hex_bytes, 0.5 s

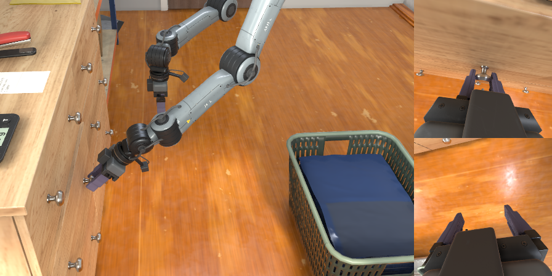R -149 908 1414, 0 100 0, -11 0 99, 94. L -316 908 1005, -70 71 -8, -11 0 99, 34. Base. Camera 1354, 1 59 80, 100 -2 0

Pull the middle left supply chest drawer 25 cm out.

8008008008008008000005327FE533800800800FC87FB7FF801
